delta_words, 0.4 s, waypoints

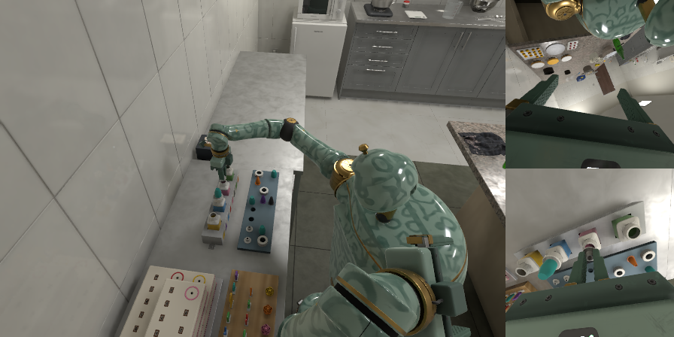R -125 870 869, 0 100 -1, 28 1 96, 13. L 281 410 188, 81 48 34, -4 -54 84, 110. Base. Camera 1846, 0 69 72, 100 0 0

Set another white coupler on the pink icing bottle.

R left 1 down 5 away 1 tipaway 0 close 5 L right 0 B500500500
